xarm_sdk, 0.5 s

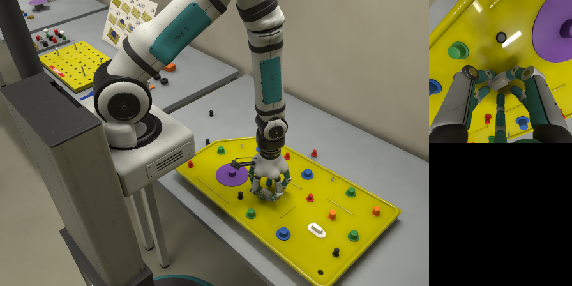R 378 -155 23, 0 0 -100, 100 0 0, 43, tips 0 -30 147, 28 -9 147, 17 23 147, -17 24 147, -28 -9 147. Base. Camera -239 -686 885, 48 60 -64, 75 -66 -6
arm.set_servo_cartesian([377.8, -155.4, 23.1, 179.9, -0.2, 90.2])
arm.set_gripper_position(230)
arm.move_thumb(0.0, -29.8, 147.0)
arm.move_index(28.1, -9.1, 146.9)
arm.move_middle(16.9, 23.3, 146.6)
arm.move_ring(-17.4, 23.9, 146.9)
arm.move_little(-28.3, -9.3, 146.7)
base.move(0.0, 0.0, 0.0)

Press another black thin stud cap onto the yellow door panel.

arm.set_servo_cartesian([390.3, -77.0, 57.5, 180.0, -0.1, 99.7])
arm.set_gripper_position(172)
arm.move_thumb(0.0, -23.9, 147.0)
arm.move_index(23.1, -7.6, 146.9)
arm.move_middle(14.2, 19.6, 146.6)
arm.move_ring(-14.6, 19.2, 146.9)
arm.move_little(-23.5, -7.3, 146.7)
base.move(0.0, -0.1, 0.0)
